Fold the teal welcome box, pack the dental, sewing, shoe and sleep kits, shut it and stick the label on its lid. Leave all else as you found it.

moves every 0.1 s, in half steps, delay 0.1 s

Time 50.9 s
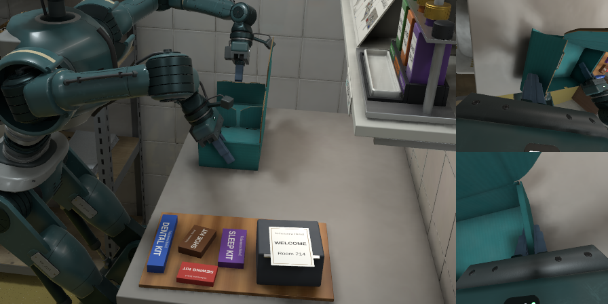C528 R508684576556583493488500401009e477606512 L512666647496591460488460409000e456613711

L493488447541500496500e558446452
L495494454535500496516
L497498463534500498500
L499498473534500498528
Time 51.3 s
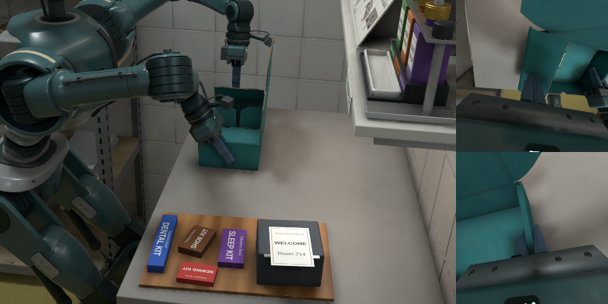C528 R508684576556583493488500401009e477606512 L511664636499599487488487402008e467603701

L500506479523502498500
L500516482507502501526
L501524487
L502526491499500502524
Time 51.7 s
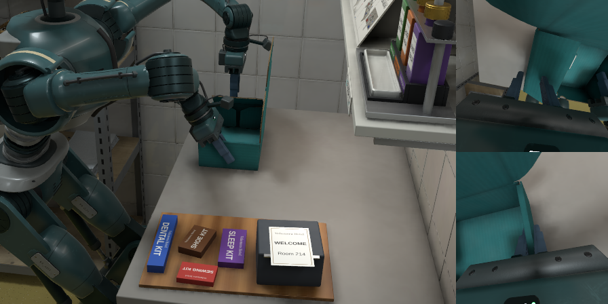C528 R508684576556583493488500401009e477606512 L510666632500600500487500401047e472601695

L503530497
L505530504
L503520505500500500500
hold
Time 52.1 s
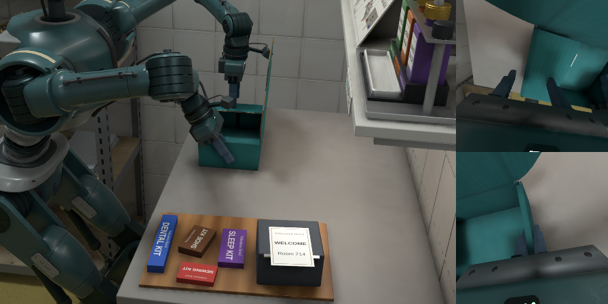C528 R508684576556583493488500401009e477606512 L510670632500600500487500401064e473603695

hold
L506520505499500486500
L512534508496500470492
L512540505496500462500
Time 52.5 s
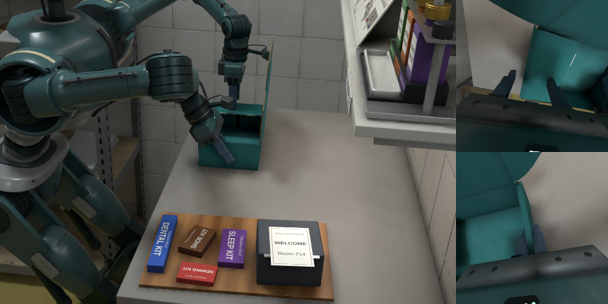C528 R508684576556583493488501401009e477606512 L511673632508600499487500401064e471604698

L513538501496500462491e483512520
L514540499496500462500
L515538497496500459495
L513534498496500459500e491538516
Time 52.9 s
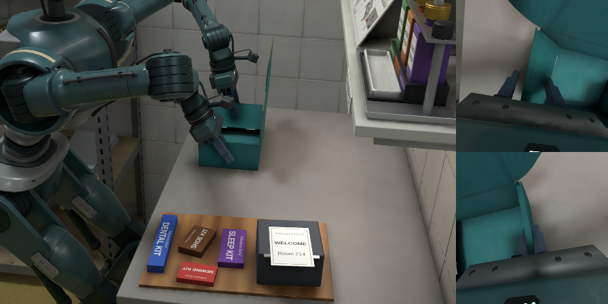C528 R508684576556583493488501401009e477606512 L513680632535593495487500401048e468608702

L513528498496500465460e493546518
L510518501497500479460
L508508507499500492461
L506504511
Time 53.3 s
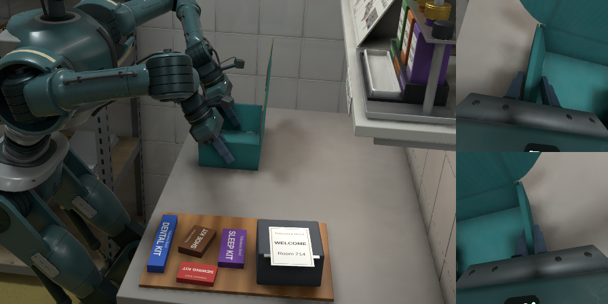C528 R508684576556583494488501401009e477606512 L514684631554584492487499401027e466615705

L507504514
L506508511
L505508507
hold
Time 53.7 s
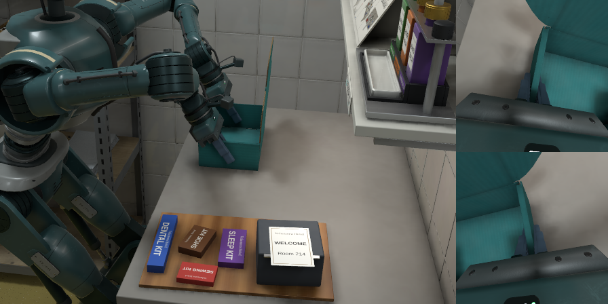C528 R508684576556583493488501401009e477606513 L514684634555583493488500401009e465615706

L505510507
L506520505
L505530507
L505540507
L505550507
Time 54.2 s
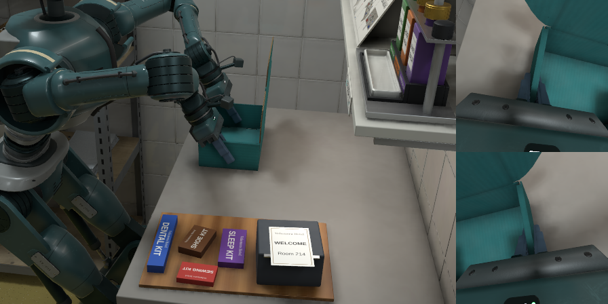C528 R508684576556583494488501401009e477606513 L514684634555583493487500401009e465615706

L505552507
hold
hold
hold
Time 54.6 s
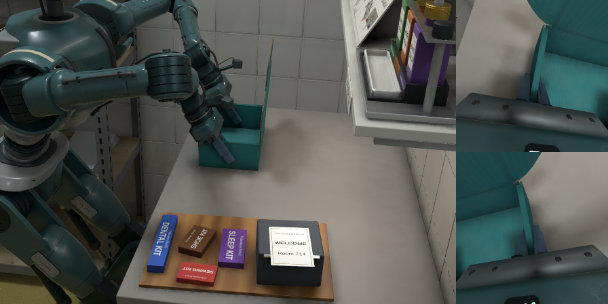C528 R508684576556583494488501401009e477606513 L515685634557582493487500401009e465616706

R500522497 L505530507
R500514497499502504521 L505518507499500507521
L503514505
R504508498 L503514505
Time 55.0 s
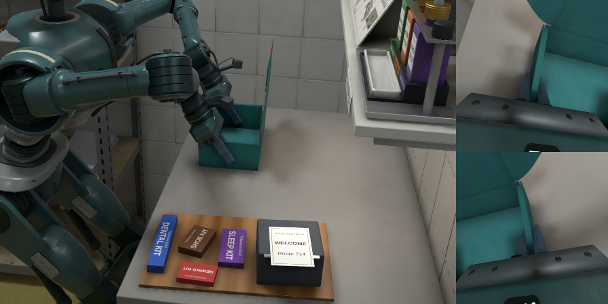C528 R507686576554584493487500401017e477606512 L515686634555583493488500401014e464617706

hold
hold
hold
R496494502 L500496503502500501500
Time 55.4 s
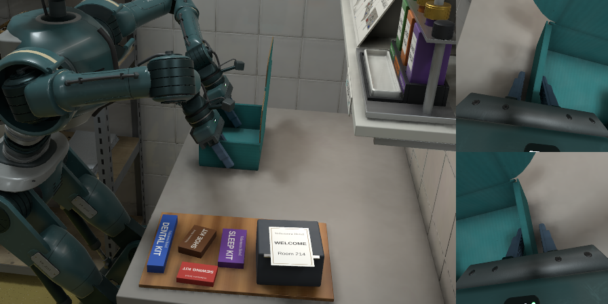C528 R508686576554584493487500401030e477606512 L515686634554584493488499401030e464616706

R480462504501500511500 L483464504502500510500
R462426507503496521500e480452480 L464426505503504518500
R452408498500486521500e470440464 L457416507506518521500
R449412482496472520512 L467428511508532518500
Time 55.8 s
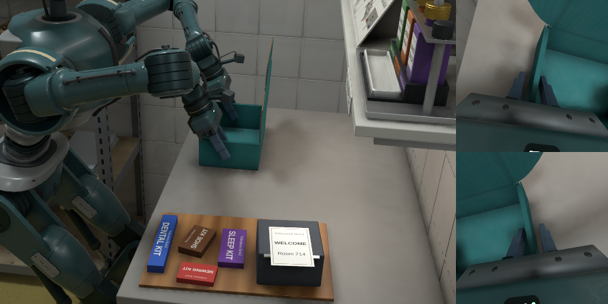C528 R502675577546589495489500401030e473598508 L510676635546588493486500401030e459612709

R447436454491458519500 L483446517508548512500
R441462430488448516500 L494458522508560509500
R439484415490446515500 L505470528509564508500
R438492409491446513500 L514476533510566506500
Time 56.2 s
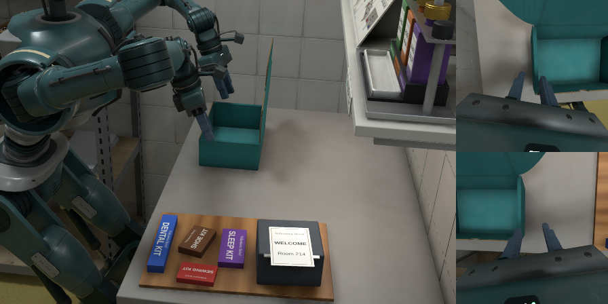C528 R489663564534594502525493404042e462594489 L507664640532593484446504416030e451613714

R445498405490446512500e417520397 L520484538510566506500
R453500401488446514500e409526403 L523486541510566506500
R467504397488446514500e404538412 L526486544509566508500
R480506392488448514500e404546422 L526486544508564507500
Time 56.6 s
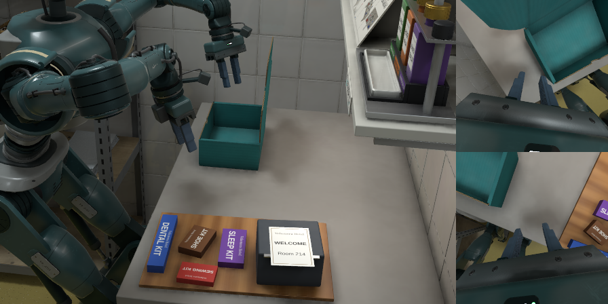C528 R480662546525597507557491418042e443600468 L510661648520596479417505445030e449614715

R485506389488448514500e406546437 L524488542509564505500
R488506389488448514500e411544450 L524488542510566506500
R489508387488446514500e419542462 L524488542510566506500
R488508389488446514500e429538472 L524490539509562505500
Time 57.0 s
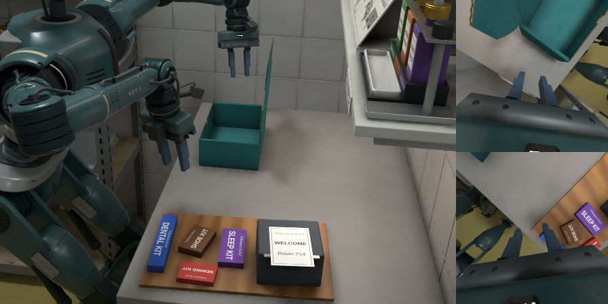C528 R476663520512599507587493451042e424610457 L516658658502598480400501495030e454612712

R489506390488448514500e436530479 L516494524506538502500
R490512393490450512500
R491536410489458509500 L500500500501502498500
R492558432491468508500
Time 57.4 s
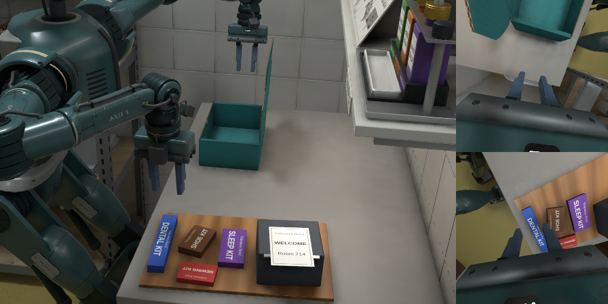C528 R474666499502600502599498484042e412616454 L518657661498598482401500512030e456610711

R497546463493482505500
R501518487
R501502498
hold
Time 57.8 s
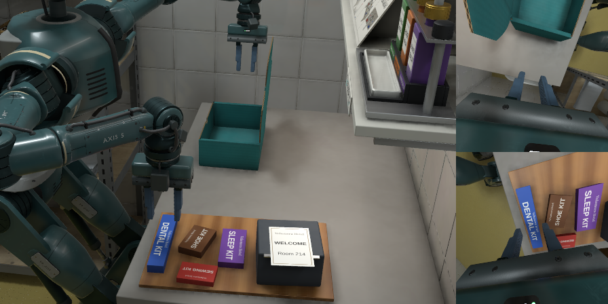C528 R474672494500600500600500492042e411618453 L518657661498598482401500512030e456610711

hold
hold
R498500499 L499500502
L497498500
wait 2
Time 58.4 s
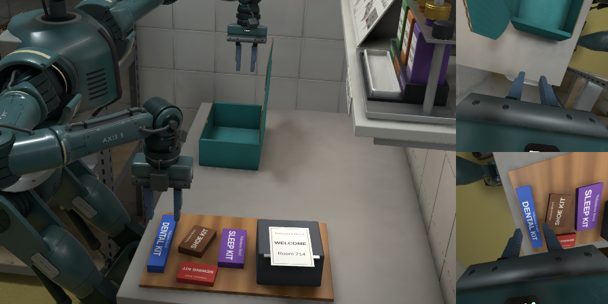C528 R473672494500600500600500492042e410618453 L518657661498598482401501512030e456610711

hold
R498536496
R497570495
R495578496
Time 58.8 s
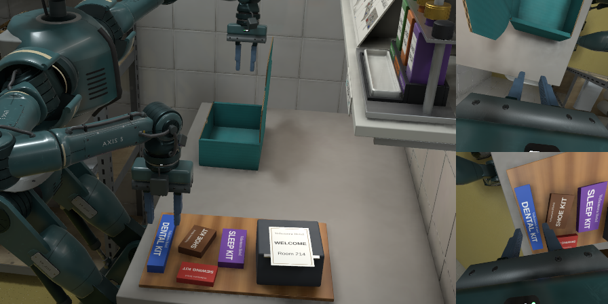C528 R473679494500600500600500492042e410620453 L518657661498598482401501512030e456611711

R498560499
R500534500
hold
hold
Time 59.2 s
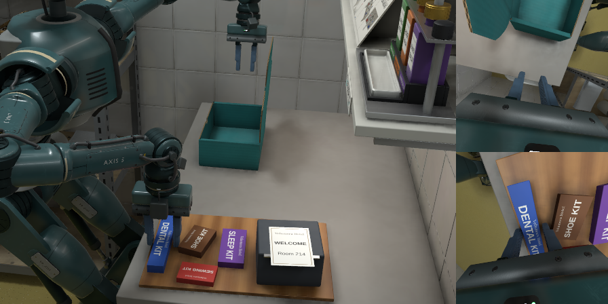C528 R473687494500600500600500492042e411621453 L518657661498598482401501512030e456610711

R500500500500498500497
R500500500
hold
R500500500500500500497
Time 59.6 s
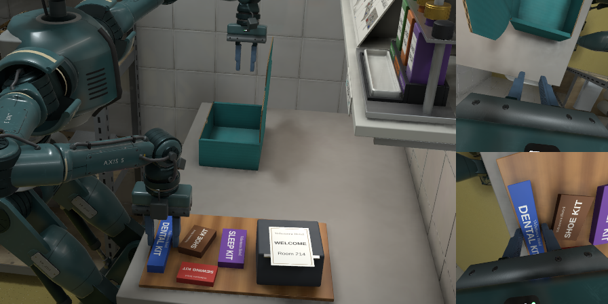C528 R473687494500600500600500493039e411621453 L518657661498598482401500512030e456610711

hold
R500500500500500500497
hold
R500500500500500500497
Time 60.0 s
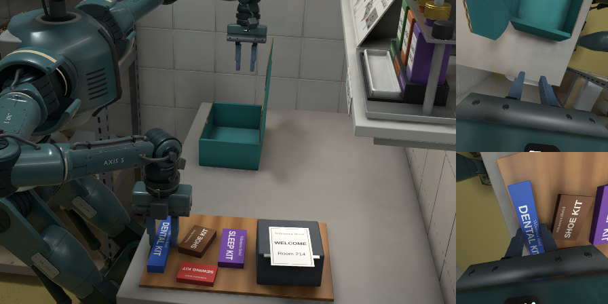C528 R473687494500600500600500493032e411621453 L518657661498598482401500512030e456610711

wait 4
R500454503
R500410506500502500500
R498394517
R497402531e517468504
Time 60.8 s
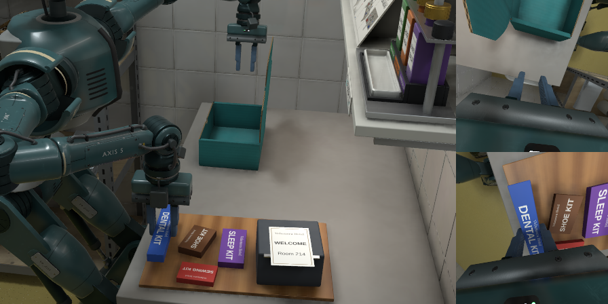C528 R473675494500600500600500492032e410619453 L518657661498598482401501512030e456610711

R502430562
R508462589500502500500
R512486605
R512494608e592456535
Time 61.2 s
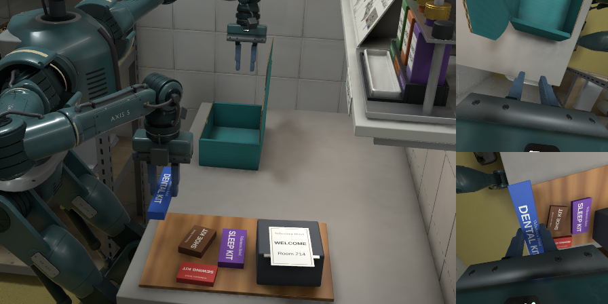C528 R474662512500600499600500491032e423611456 L518657661498598483401500512030e456610711

R512498608e592456543
R512498608503502500500e592460553
R513498610e592462564
R515498608
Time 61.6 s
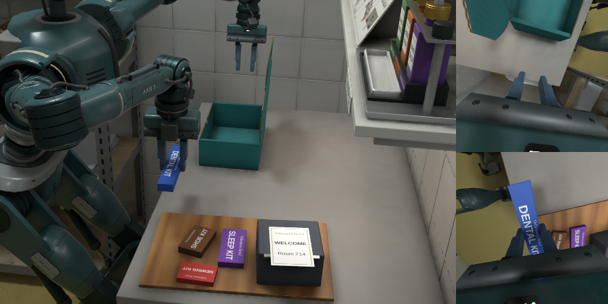C528 R476662532500600500600500491032e443602467 L518657661498598483401500512030e456610711

R519500609501502498500
R526500607
R534500604e573482593
R538502602e565484596
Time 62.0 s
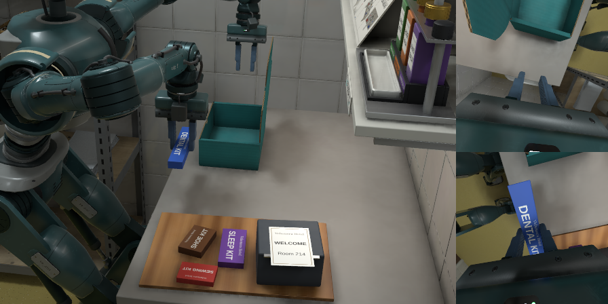C528 R481662554500600500599500489032e461597486 L518657661498598483401501512030e456610711

R540502601500502500500e557492597
R543502600e551500597
R543502600e542504598
R543502600501502498500e535506597
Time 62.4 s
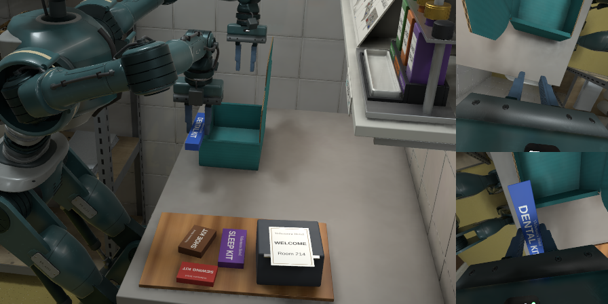C528 R489662576499600499599501489032e472596507 L518657661498598483401500512030e456610711

R543504600e528510599
R542506598e523516599
R539520595e517524599
R534534585e511530589
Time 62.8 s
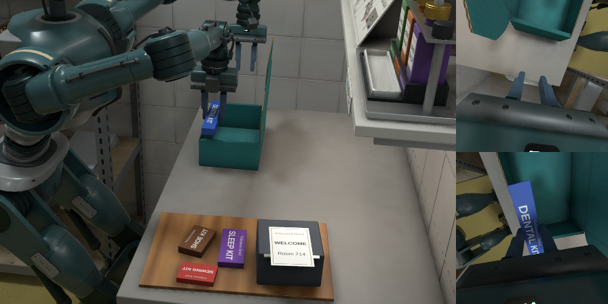C528 R498664599499600499599501488032e477600528 L518657661498598483401501512030e456610711

R521526552
R508510518
R504500498
hold
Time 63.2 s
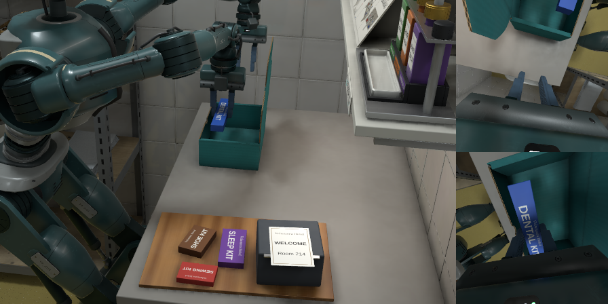C528 R501668607500600500599500488032e478602536 L518657661498598483401500512030e456610711

hold
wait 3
R501500498
hold
hold
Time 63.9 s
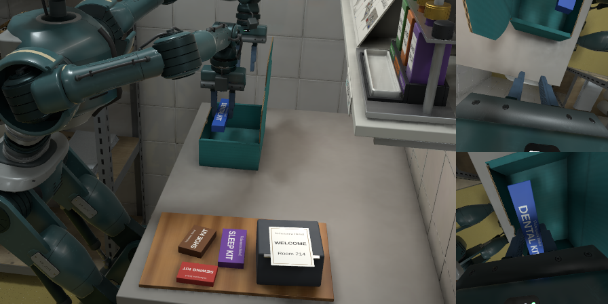C528 R501668606500600500599500488032e478602535 L518657661498598482401501512030e456610711

hold
R500532500
R500566500500502500500
R500582503
R500578503e506536508
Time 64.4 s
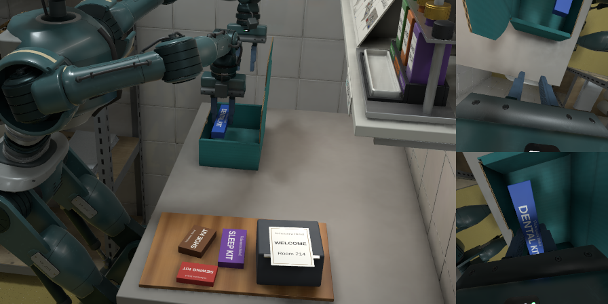C528 R501677606500600500599500487032e479609536 L518657661498598482401500512030e456610711

R499562502 L500500500
R500540500
R500520500
R500506500500500500507
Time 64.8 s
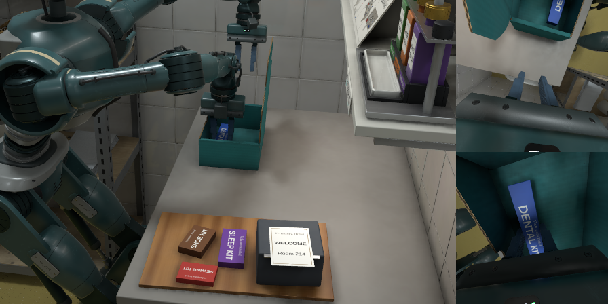C528 R501688606500600500599500487032e480613537 L518657661498598482401501512030e456610711

hold
hold
hold
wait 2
R501456498
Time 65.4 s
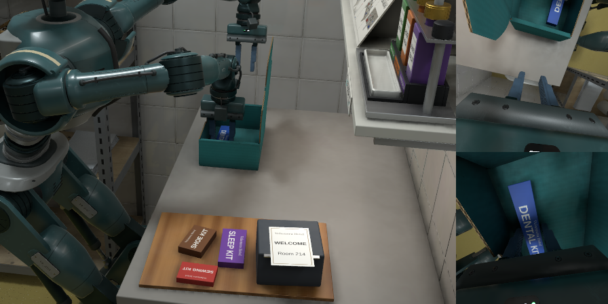C528 R501688606500600500599500487039e480613537 L518657661498598482401500512030e456610711

R501412498
R498392487501504498500e488438477
R495404469501510498520e487440463
R493434438501520498500e487452433
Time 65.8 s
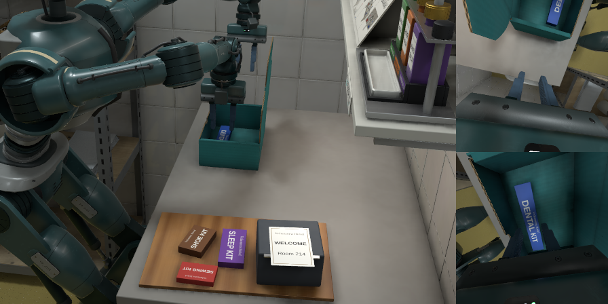C528 R501669603501600501599499484039e478602532 L518657661498598482401501512030e456610711

R487468412503532497500e485468408
R484488396503538497500e478474394
R482492392503536497500e470476394
R482492392503536497500
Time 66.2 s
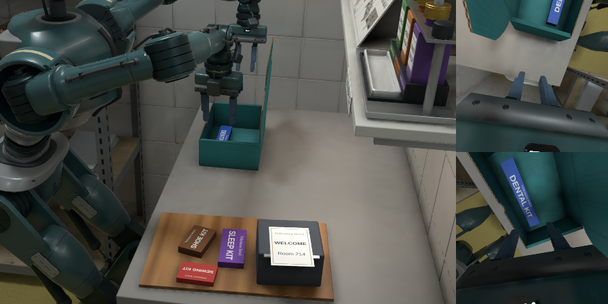C528 R498664583504600502592497460059e473596511 L518657661498598482401500512030e456610711

R484494393503536497500
R482494392503536497500
R482494392503536497500e441492406
R485492392501536496500e434494411
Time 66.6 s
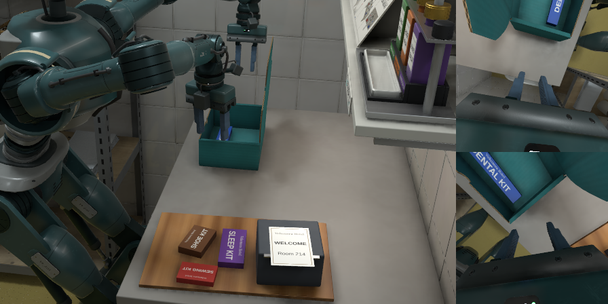C528 R494663563507600503580496440059e462594490 L518657661498598482401500512030e456611711

R487494393503536497500e431506414
R492498393503536497500e429516417
R496502391501538496500e427518426
R498504390501538496500e424522434
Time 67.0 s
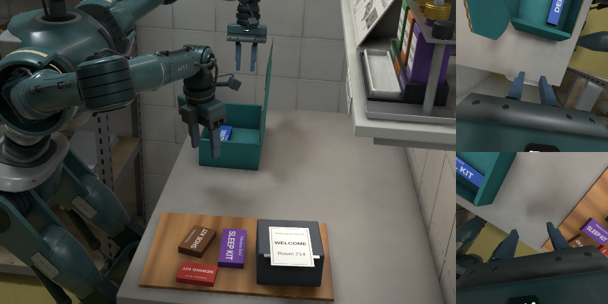C528 R492662537511599503558496419059e447597472 L518657661498598482401501512030e456610711

R499502391503536497500e422526440
R499502391503536497500
R499504391501536496500
R499504391501536496500
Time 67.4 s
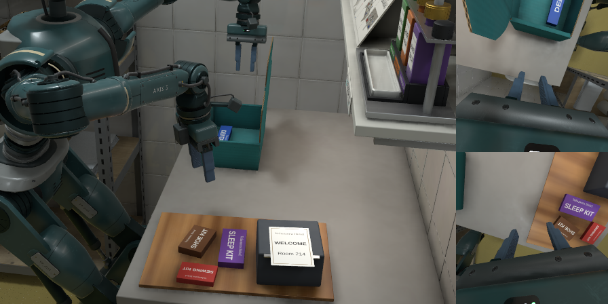C528 R492663517515599502537496407059e430604460 L518657661498598482401500512030e456611711

R501504392503536497500
R501502392503536497500
R499502391501536496500e439530482
R499504391501536496500e445524487
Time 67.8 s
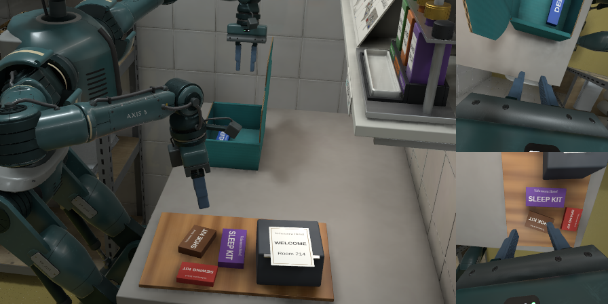C528 R492663491518598500508498400059e416612455 L518657661498598482401500512030e456611711

R500510394501536496500
R499534412503530497500
R500556436501522498500
R500544466498512499500
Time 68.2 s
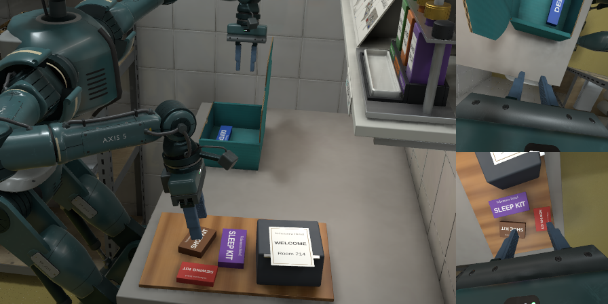C528 R492668474520598498488500401059e408617453 L518657661498598482401501512030e456611711

R499516489498504499500
R500500500
hold
hold
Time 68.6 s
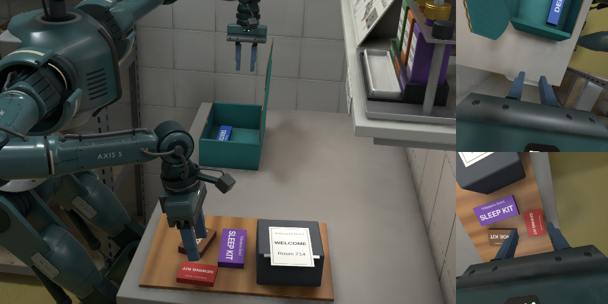C528 R492672471521598497485500401059e408618453 L518657661498598482401501512030e456611711

hold
hold
R500500503
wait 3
R500534494500502500500
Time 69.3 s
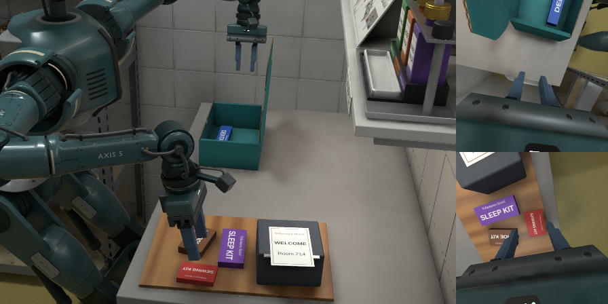C528 R492672472521598497485500401059e408618453 L518657661498598482401500512030e456611711

R499566489500504500500
R498574490
R498558496
R500532500
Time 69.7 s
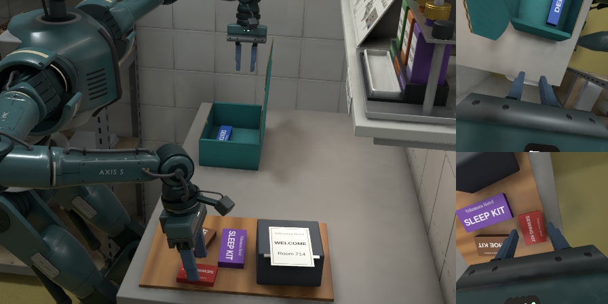C528 R492685470520598496483500401059e408620453 L518657661498598482401501512030e456611711

R500512500
hold
hold
R499500502500500500497
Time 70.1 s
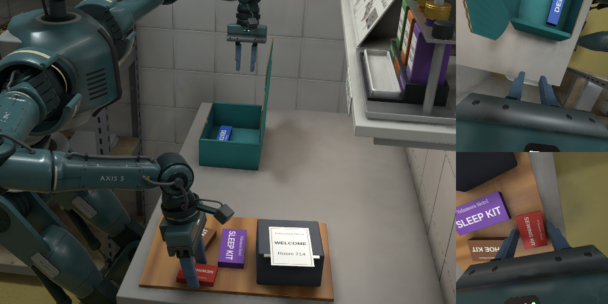C528 R492687470520598496483500401059e409620453 L518657661498598482401501512030e456611711

hold
R500498500500500500497
hold
R500500500500500500497
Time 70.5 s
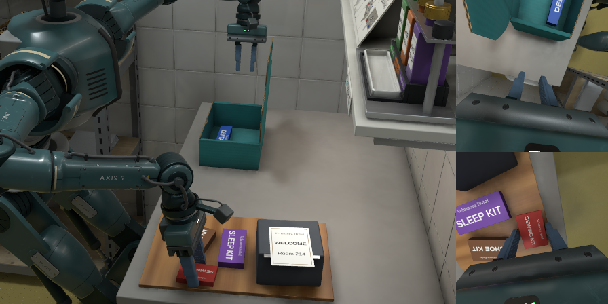C528 R492687470521598496483500401053e409620453 L518657661498598482401500512030e456611711

hold
R500500500500500500497
hold
R500500500500500500497
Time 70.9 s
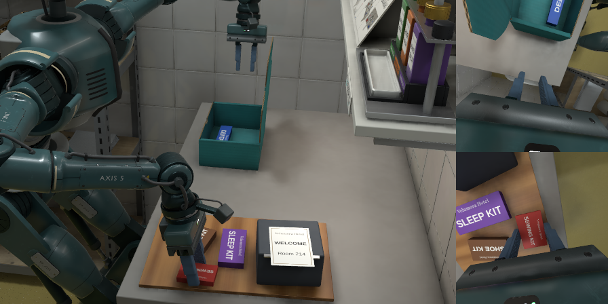C528 R492687470521598496483500401047e409620453 L518657661498598482401500512030e456611711

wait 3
R502456501
R500412506
R500392518
R498404533
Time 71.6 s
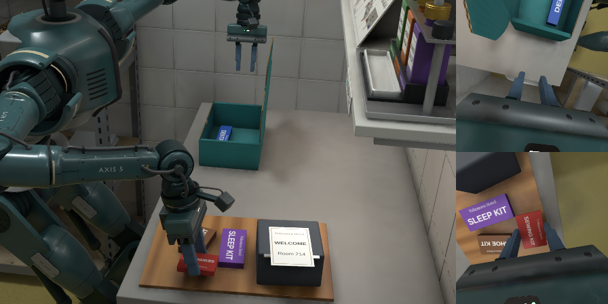C528 R491672472521598496483500401047e408619453 L518657661498598482401501512030e456611711

R504434562
R509464590
R512488605
R513496607500498500500e561462516
